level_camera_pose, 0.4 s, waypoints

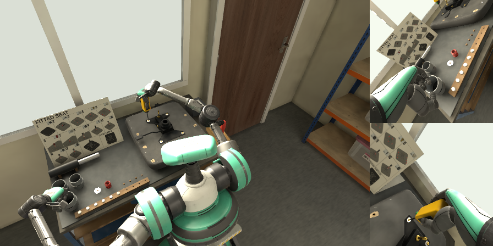R -228 908 1075, 4 99 14, -73 -7 68, 35, tips 23 22 124, 20 72 125, 4 70 125, -13 68 121, -28 86 110. L -535 1007 477, -1 100 0, 3 0 -100, 10, tips 17 -29 106, 18 -65 107, 6 -43 74, -10 -40 66, -21 -39 59. Base. Camera 1914, 1 71 71, 100 -2 0
R443727519504599514427493568035t500500500i500500500m500500500r500500500l500500500 L366752369499600500503500400010t500500500i500500500m500500500r500500500l500500500 B500500500

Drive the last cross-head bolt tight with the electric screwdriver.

R443726518504599515426492567020t498539484i500474492m501488496r501497499 Lm500500499r500500499l499500500
